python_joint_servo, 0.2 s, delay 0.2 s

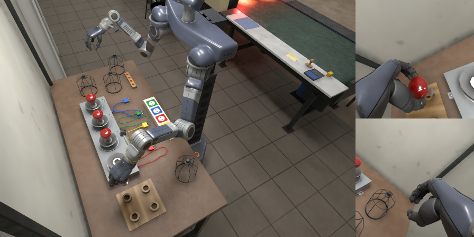R joints 78 38 -32 107 60 -87 -25, 452 -428 278, 34 5 -94, 93 14 34, 20, tips 15 29 124, 24 65 126, 7 64 125, -10 40 66, -21 39 59. L joints 43 46 -23 77 21 -82 -4, 584 431 180, 0 1 -100, -98 -21 0, 51, tips 16 -12 125, 24 -78 125, 6 -78 125, -10 -42 56, -22 -42 51. Torso joints 628. Base. Camera 610 877 1117, -34 -52 -78, -88 48 6
right.servo_j([1.360, 0.671, -0.555, 1.867, 1.055, -1.523, -0.438])
right.gripper.move(0.020)
right.move_thumb(0.015, 0.029, 0.124)
right.move_index(0.024, 0.065, 0.126)
right.move_middle(0.007, 0.064, 0.125)
right.move_ring(-0.010, 0.040, 0.066)
right.move_little(-0.021, 0.039, 0.059)
left.servo_j([0.743, 0.799, -0.396, 1.344, 0.369, -1.431, -0.077])
left.gripper.move(0.051)
left.move_thumb(0.016, -0.012, 0.125)
left.move_index(0.024, -0.078, 0.125)
left.move_middle(0.006, -0.078, 0.125)
left.move_ring(-0.010, -0.042, 0.056)
left.move_little(-0.022, -0.042, 0.051)
torso.move(0.628)
base.move(0.000, 0.000, 0.000)

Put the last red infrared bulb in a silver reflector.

right.gripper.move(0.021)
right.move_thumb(0.016, 0.029, 0.124)
right.move_middle(0.006, 0.064, 0.125)
right.move_ring(-0.010, 0.040, 0.065)
right.move_little(-0.021, 0.039, 0.060)
left.servo_j([0.596, 0.751, -0.455, 1.554, 0.226, -1.586, 0.213])
left.gripper.move(0.036)
left.move_thumb(0.016, -0.030, 0.122)
left.move_index(0.023, -0.070, 0.124)
left.move_middle(0.006, -0.069, 0.123)
left.move_little(-0.021, -0.041, 0.051)
